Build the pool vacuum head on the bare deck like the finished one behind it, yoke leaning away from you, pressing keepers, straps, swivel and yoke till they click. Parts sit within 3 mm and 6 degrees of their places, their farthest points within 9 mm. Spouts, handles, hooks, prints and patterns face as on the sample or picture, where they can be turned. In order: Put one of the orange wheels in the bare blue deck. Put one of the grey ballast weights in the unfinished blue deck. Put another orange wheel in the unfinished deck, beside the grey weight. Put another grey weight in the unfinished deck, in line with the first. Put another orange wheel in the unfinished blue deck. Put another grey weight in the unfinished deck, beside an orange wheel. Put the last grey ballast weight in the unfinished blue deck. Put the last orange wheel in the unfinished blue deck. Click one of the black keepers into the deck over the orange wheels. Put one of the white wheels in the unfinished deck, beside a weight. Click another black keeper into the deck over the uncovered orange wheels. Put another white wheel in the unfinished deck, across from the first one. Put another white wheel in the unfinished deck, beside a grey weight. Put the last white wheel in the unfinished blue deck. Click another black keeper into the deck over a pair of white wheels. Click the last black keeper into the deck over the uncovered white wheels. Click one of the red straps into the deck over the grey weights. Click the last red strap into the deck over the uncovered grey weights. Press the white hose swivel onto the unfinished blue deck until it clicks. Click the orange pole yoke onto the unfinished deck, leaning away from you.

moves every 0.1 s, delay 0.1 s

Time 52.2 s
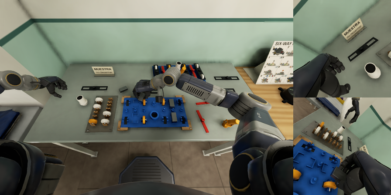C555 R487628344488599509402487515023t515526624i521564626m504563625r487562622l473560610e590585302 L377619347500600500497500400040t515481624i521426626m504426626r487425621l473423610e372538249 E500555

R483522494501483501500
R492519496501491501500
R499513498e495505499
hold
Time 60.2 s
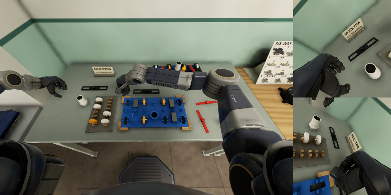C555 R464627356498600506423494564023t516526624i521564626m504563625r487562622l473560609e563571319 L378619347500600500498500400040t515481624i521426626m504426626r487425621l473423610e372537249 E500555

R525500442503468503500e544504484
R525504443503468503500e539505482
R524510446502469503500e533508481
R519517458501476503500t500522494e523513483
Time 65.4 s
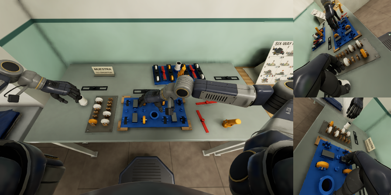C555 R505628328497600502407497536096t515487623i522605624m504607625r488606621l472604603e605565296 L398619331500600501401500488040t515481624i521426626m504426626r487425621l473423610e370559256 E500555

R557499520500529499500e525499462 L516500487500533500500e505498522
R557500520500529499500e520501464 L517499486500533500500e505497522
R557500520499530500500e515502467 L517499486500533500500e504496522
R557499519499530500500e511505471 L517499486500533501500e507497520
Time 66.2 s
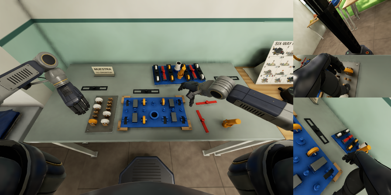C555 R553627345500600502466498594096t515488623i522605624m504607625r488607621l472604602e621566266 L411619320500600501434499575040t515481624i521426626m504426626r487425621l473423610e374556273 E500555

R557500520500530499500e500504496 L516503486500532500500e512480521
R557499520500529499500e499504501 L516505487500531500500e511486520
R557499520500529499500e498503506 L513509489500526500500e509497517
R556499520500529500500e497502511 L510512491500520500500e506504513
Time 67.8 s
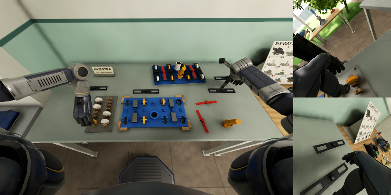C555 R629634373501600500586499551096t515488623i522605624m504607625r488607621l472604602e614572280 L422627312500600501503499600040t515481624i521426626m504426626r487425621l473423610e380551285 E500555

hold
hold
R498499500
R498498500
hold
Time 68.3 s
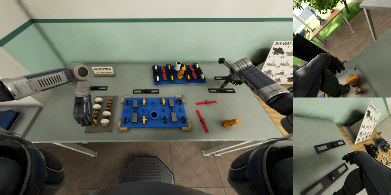C555 R629634373501600500586499551096t515488623i522605624m504607625r488607621l472604602e614572280 L422627312500600501503499600040t515481624i521426626m504426626r487425621l473423610e380551285 E500555

hold
R499499499
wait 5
Le498514498
Le497525495
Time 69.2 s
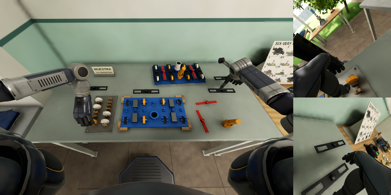C555 R629634373501600500586499551096t515488623i522605624m504607625r488607621l472604602e614572281 L422627312500600501503499600040t515481624i521426626m504426626r487425621l473423610e380551285 E500555

L499500499500500500500e497528494
Le500521498
hold
hold
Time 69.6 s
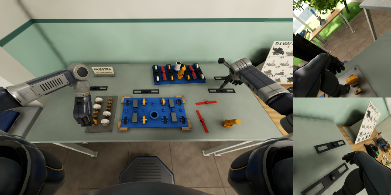C555 R629634373501600500586499551096t515488623i522605624m504607625r488607621l472604602e614572281 L422627312500600500503500600040t515481624i521426626m504426626r487425621l473423610e379561282 E500555

hold
hold
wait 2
L500502499t500498500i500503499m500503499r500501500
L499505500t500495500i500506499m500506499r500505500l500503500e502495504
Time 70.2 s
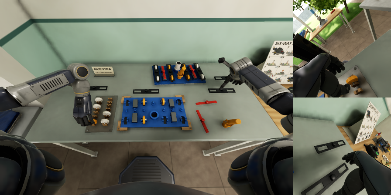C555 R629633373501600500586499551096t515488623i522605624m504607625r488607621l472604602e614572281 L422627312500600500503500600040t515481624i521426626m504426626r487425621l473423610e379561282 E500555

L499509500t500495500i500506500e503492506
L499513500t500495500m500505500r500505500e504489508
Re499498502 L499515500t500496500i500504500m500504500r500504500l500503500e503492509
L499514500t500496500i500505500m500504500r500504500l500503500e503499505
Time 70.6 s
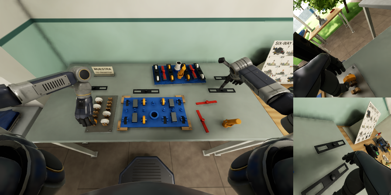C555 R629633373501600500586499551096t515488623i522605624m504607625r488607621l472604602e614571281 L421632312500600500503500600027t515475624i521432625m504433625r487431621l473426610e380557284 E500555

L499512499500499499500t500496500i500505500m500504500r500504500l500503500e503505504
L500510498t500496500i500505500m500504500r500504500l500504500
L500505499500500500500t500496500i500505500m500504500r500504500l500505500
Lt500496500i500505500m500504500r500504500l500505500
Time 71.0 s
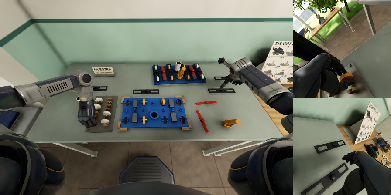C555 R629634373501600500586499551096t515488623i522605624m504607625r488607621l472604602e614571281 L421638312501600500502500600017t515470624i521439625m504438625r487436621l473430610e381559285 E500555

Lt500496500i500505500m500504500r500504500l500506500
Lt499496500i500501500m500504500r500505500l500506500
Lt499500500m500505500r500505500l500506499
L500499499t500495498i500505498m500500499r500507500l500509499
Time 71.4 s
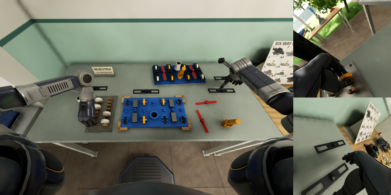C555 R629634373501600500586499551096t515488623i522605624m504607625r488607621l472604602e614571281 L421637312500600500502500600011t515468625i521441626m504441626r487442621l473438610e381559286 E500555

L500494499t501487496i500510497m500502498l500507500
L500488499t502479493i499513496m500504498
L505477499500498500500t502479492i499513495m500505498
Re499501502 L513469500500494500500t502479492i499514495m500506497r500501500e501486502
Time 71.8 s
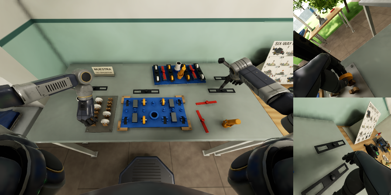C555 R629634373501600500586499551096t515488623i522605624m504607625r488607621l472604602e614571281 L421635312500600500502500600009t515466624i521442626m504441625r487447621l472445609e380558285 E500555

Re499501502 L529468500500487500500m500507497l500501500e505487508
L545473500499480500500e508495512
L555482501499475500500e511502516
L560491501499473499500e514506518
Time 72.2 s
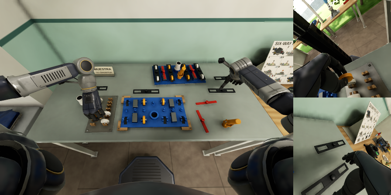C555 R629634373501600500586499551096t515488623i522605624m504607625r488607621l472604602e614571281 L434622313500600500483500599009t515465624i522442626m504441625r487448621l472446609e382553288 E500555

L562497501500473499500e512514516
L562500501500472499500e515517517
L563500501500472499500e515511517
L562500501500472499500e517504518
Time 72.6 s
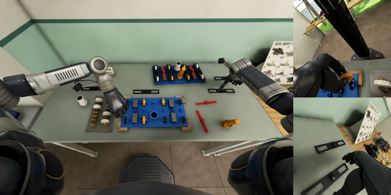C555 R629634373501600500586499551096t515488623i522605624m504607625r488607621l472604602e614572281 L464620314500600498440501580008t515465624i522442626m504441625r487448621l472447609e388558295 E500555

L562500501500472499500t503481493i498515494e520503519
L562500501500472499500e522498520
L562501501501472498500e526494521
L562502501501472498500e532489523
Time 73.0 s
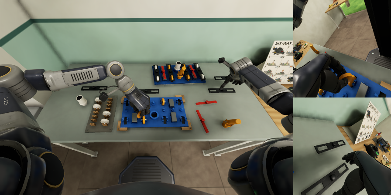C555 R629633373501600500586499551096t515488623i522605624m504607625r488607621l472604602e614571281 L492619314501600498413502549008t515465624i520442626m504441625r487448621l472447609e397557304 E500555

L561505501501472499500e539482524
L557510501501474499500e547479523
L544518500501480498500e541485517
L529522500501487498500e532493511
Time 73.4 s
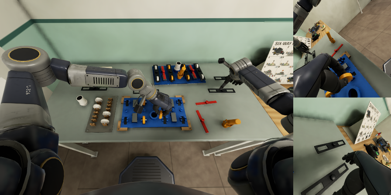C555 R629634373501600500586499551096t515488623i522605624m504607625r488607621l472604602e614571281 L518623315502600499401502511008t515465624i520442626m504441625r487448621l472447609e414550315 E500555

L513520500501493499500e519501506
L502515500e508505503
L498508500e502504501
hold
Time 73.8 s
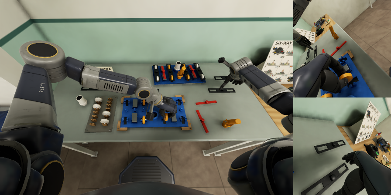C555 R628633373501600500586499551096t515488623i522605624m504607625r488607621l472604602e614571280 L523630316503600499400503502008t515465624i520442626m504441625r487448621l472447609e424549318 E500555

hold
L500499498
hold
hold
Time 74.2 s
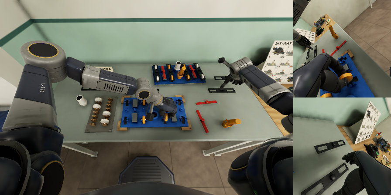C555 R629634373501600500586499551096t515488623i522605624m504607625r488607621l472604602e614571280 L523630315503600500400503502008t515465624i520442626m504441625r487448621l472447609e424549318 E500555

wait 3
L498499500
hold
L499500499
hold
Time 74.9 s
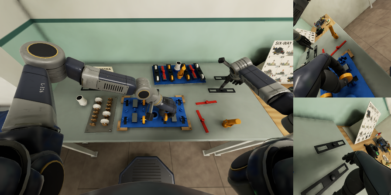C555 R629633373501600500586499551096t515488623i522605624m504607625r488607621l472604602e614571280 L523630316503600500400503502008t515465624i520442626m504441625r487448621l472447609e424549318 E500555

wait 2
Ri498500500m500493500r500499501
Ri496500500m500467494r500478501l501492504
Ri495500500m501445473r501446486l503465506
Ri496500500m502450457r502441460l507440486
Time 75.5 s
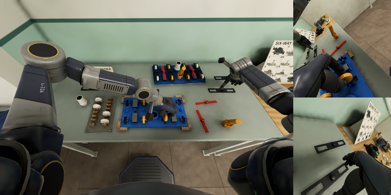C555 R629633373501600500586499551091t515488623i519606624m504582622r488591623l473598605e614571280 L523631316503600500400503502008t515465624i520442626m504441625r487448621l472447609e424549318 E500555

Rm501474462r502461447l506447457
Rm501492477r501488465l506476453
Rr501498487l501496475
Rm500499495r500500498l500501492
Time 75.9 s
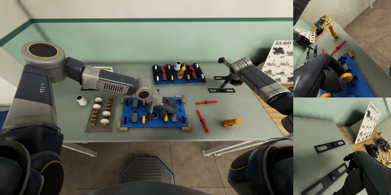C555 R629633373501600500586499551072t515488623i516605624m506544579r490540572l479538568e614571280 L523631316503600500400503502008t515465624i520442626m504441625r487448621l472447609e424549318 E500555

Rm500500498r500500498l500501497
Rr500500498l500501498
Rt500514502i499488502r500500496l500500499 L498499499500499499500t502482493m501507496
R499498499t500519502i499483502 L497499499500497498500
Ri500485501 L497500499500497497500
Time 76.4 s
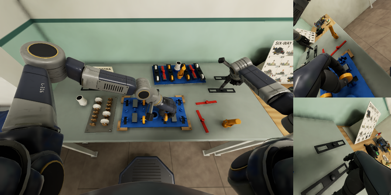C555 R629633373501600500586499551066t515491623i515602625m506543575r490540568l479539560e614571280 L523630316504600500400504502008t515465624i520442626m504442625r487448621l472447609e424549318 E500555

Rt500512500i500490500 L498503499
Rt500512500i500490500 L499505498
Rt500506500i500490500 L500504499
Rt500504500i500496500 L500504499
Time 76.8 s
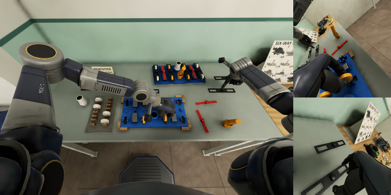C555 R629633373501600500586499551037t515511624i515584626m506543575r490540566l479539560e614571281 L522632316507600500400507499008t515466624i520442626m505442624r487448621l472447609e423549318 E500555

Rt500502500i500497500 L499504499
L499504499
Rt500503500i500493499m500500499 L499504499
Rt500501500i500499500 L499505498
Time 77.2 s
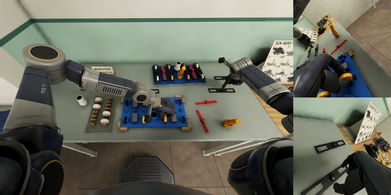C555 R629633373501600500586499551030t515516625i515578626m506543575r490540566l479539560e614571281 L522634316506600500400506499008t515466624i520442626m505442624r487448621l472447609e423551318 E500555

L499505498
Ri500502500m500500501 L499504499
L499504499
L499504498e504500501
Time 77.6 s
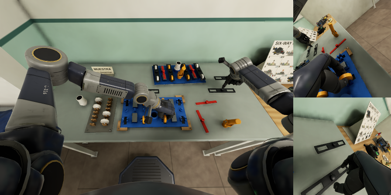C555 R629633373501600500586499551028t515517625i515576626m506543574r490540566l479539560e614571280 L522636316507600500400507499008t515466624i520442626m505442624r487448621l472447609e423552318 E500555

L499505498e504501501
L499503499
L499501499
L499500499
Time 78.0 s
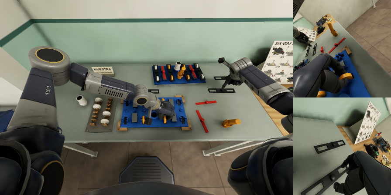C555 R629634373501600500586499551028t515517625i515577625m506543575r490540566l479539560e614571281 L522638316506600500400506499008t515466624i520442626m505442624r487448621l472447609e424553318 E500555

hold
hold
R499501499t500505500i500495500 L499499499t501489497i500509497m500504499
R499505499500500501500 L499498499t500499500i500501500m500501500
R498509498t500505500i500495500 Lt500501500i500499500m500499500r500498500l500498500
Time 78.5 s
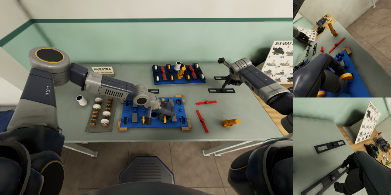C555 R629634373500600500586500551025t515519625i515574625m506543575r490540566l479539560e614571281 L522638316506600500400506499009t515466624i520442626m504441625r487448621l472447609e424553318 E500555

R498512498t500505500i500495500 L499498499t500502500i500497500m500497500r500497500l500497500
R498515499t500504500i500495500 L499494498t500503499i500496499m500496499r500496500l500495500
R498515499t500505500i500495500 L498487498t500506500i500491500m500493500r500490500l500490500
R499513499t500505500i500495500 L496477500t500512500i500486499m500487500r500480500l500484500
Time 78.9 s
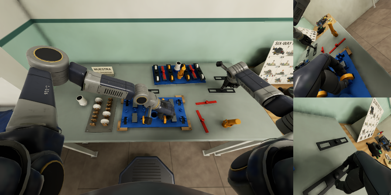C555 R628641373500600500586500551016t515524625i515568625m506543575r490540566l479539560e613575281 L522636316506600500400506499016t515469624i520438626m504438624r487445621l472442609e424552318 E500555

R499509499t500505500i500495500 L492468501500499500500i500489500e485483494
R499505499t500505500i500495500e498500503 L478463504500498500500l501489500e473480488
Rt500505500i500495500 L463464508500497501500i501499500l500493500
Rt500505500i500495500 L451473511500495501500r500499500
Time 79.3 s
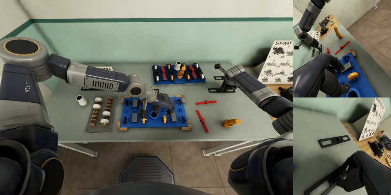C555 R628644373500600500586500551008t515530625i516563626m506543575r490540566l479539560e612576281 L517624317506600500400506498039t515480624i520426626m504426625r487426621l473427610e416545315 E500555

Rt500502499i500498499 L444484513500495501500e448502468
Rt500505498i501494498m500500498r500501499l500500499 L441492515500495501500e451507464
R499498499t500506498i501493498m500500497r500500497l500500497 L441498515499495501500e456510462
R500493499t501507498m500500497 L441500514499495501500e462511461
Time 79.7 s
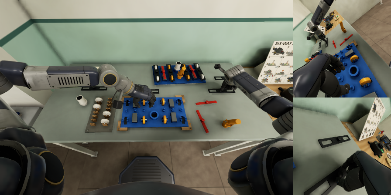C555 R628644373500600500586500551006t515532624i516561625m506544574r490540565l479539559e612576281 L491616324505600501401505489040t515481624i521426625m504426625r487425621l472423610e394544301 E500555

R499487498m500500497r500500497l501500497 L441500514500494501500e467512460
R496477497500499500500m500500497r500500497 L441500515500494501500e474510462
R490468496500496500500m500500497r500500497l501501498 L440500515499495502500e479510465
R476464490500490500500 L441499515500495502500e483509467
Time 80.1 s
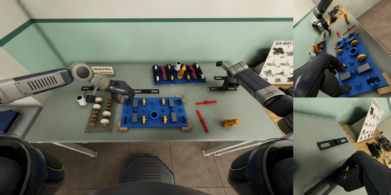C555 R627637372500600500585500552005t515532624i515561626m506544570r490540561l479539556e614573280 L465616331504600501402504481040t515481624i521426625m504426625r487425621l472423610e379548283 E500555

R463466484500484500500m500500497r500501498l500501498e512485481 L441500515500495501500e487507472
R452477480500479500500e510490480 L441500514500495501500e491507477
R446487478500477500500e508495481 L441500515500494502500e493505483
R443495477500476501500m500500498r499501499e506499484 L442501515499494502500e495505488
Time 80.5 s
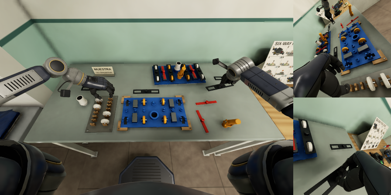C555 R610625366500600500569500573005t515532624i515561626m506544567r490540559l479540553e619568273 L438616338503600501404503473040t515481624i521426625m504426625r487425621l472423610e373553269 E500555

R442498478500475501500e504500488 L445500514499495501500e497504492
R442500477499475500500e503501491 L454499512500496501500e499503496
R443500477499475500500e501501496 L463499509500497501500e500502499
R443500477500475501500e500501499 L475500506500498501500
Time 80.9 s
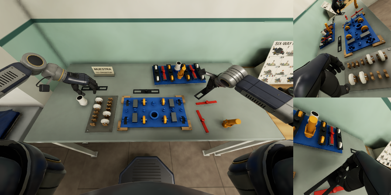C555 R584624356501600500537500593005t515532624i515561626m506544565r490541559l479541553e621568267 L416616344501600500406501466040t515481624i521426625m504426625r487425621l472423610e372555264 E500555

R443499477500475501500e499499504 L485500503500498501500
R444499477500476501500e498499508 L494500501
R444499477500476501500e496501512
R444500477500475500500e494502517 L500499499
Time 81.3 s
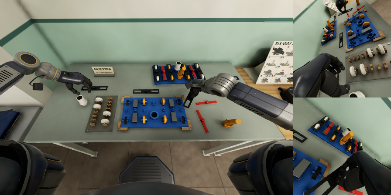C555 R562624347500600500505500600005t515532624i515561626m506544565r490541559l479541553e621567268 L410616345501600500407501464040t515481624i521426625m504426625r487425621l472423610e372555264 E500555

R443501477500475500500e491502523
R444502477499476501500e489502526
R448504479500478501500e487503527
R458509482500482500500
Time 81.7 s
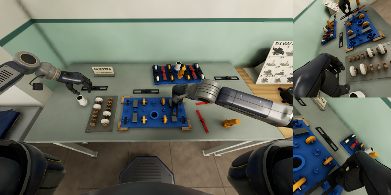C555 R534625336500600500464500593005t515532624i515561626m506544565r490541559l479541553e617568277 L410616345500600500407500464040t515481624i521426625m504426625r487425621l472423610e372555264 E500555

R469513487500487500500
R484514493500493501500
R496512497
R501506498
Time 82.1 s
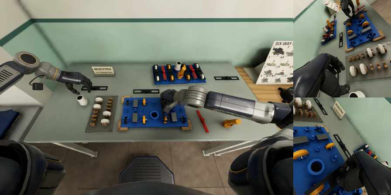C555 R523630331500600500449500586005t515532624i515561626m506544565r490541559l479541553e612572285 L410616345501600500407500464040t515481624i521426625m504426625r487425621l472423610e372555264 E500555

R501501499
hold
hold
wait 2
R502500499 L502499499
